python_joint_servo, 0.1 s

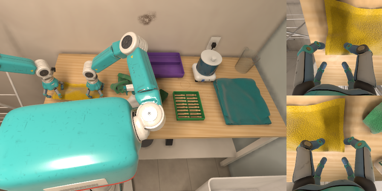R joints 104 22 -117 93 -75 47 46, 416 -46 61, 2 0 -100, -81 -59 -1, 65, tips 0 -39 123, 39 0 123, 0 39 123, -39 0 123. L joints 96 44 -116 99 -81 50 13, 450 189 60, 1 0 -100, 59 -81 1, 66, tips 0 40 123, 40 0 123, 0 -39 123, -40 0 123. Torso joints 555. Base. Camera -244 -152 992, 54 -15 -83, -18 -98 7
right.servo_j([1.812, 0.378, -2.038, 1.626, -1.310, 0.826, 0.798])
right.gripper.move(0.065)
right.move_thumb(0.000, -0.039, 0.123)
right.move_index(0.039, 0.000, 0.123)
right.move_middle(0.000, 0.039, 0.123)
right.move_ring(-0.039, 0.000, 0.123)
left.servo_j([1.681, 0.765, -2.030, 1.722, -1.415, 0.867, 0.222])
left.gripper.move(0.066)
left.move_thumb(0.000, 0.040, 0.123)
left.move_index(0.040, 0.000, 0.123)
left.move_middle(0.000, -0.039, 0.123)
left.move_ring(-0.040, 0.000, 0.123)
torso.move(0.555)
base.move(0.000, 0.000, 0.000)

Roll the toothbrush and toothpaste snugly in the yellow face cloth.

right.servo_j([1.758, 0.357, -2.048, 1.581, -1.316, 0.811, 0.781])
right.move_thumb(0.000, -0.040, 0.123)
right.move_index(0.040, 0.000, 0.123)
left.servo_j([1.631, 0.729, -2.032, 1.667, -1.421, 0.853, 0.205])
left.move_middle(0.000, -0.039, 0.124)
